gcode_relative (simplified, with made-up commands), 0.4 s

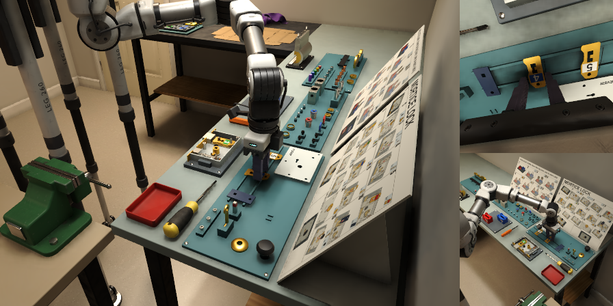R 746 -89 25, 0 0 -100, 2 100 0, 31. Camera 967 -723 529, -36 75 -56, 91 42 -2

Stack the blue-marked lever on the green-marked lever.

G91 G1 X0.1 Y-0.1 Z-4.7 A0.0 B0.0 C0.0 S35.2
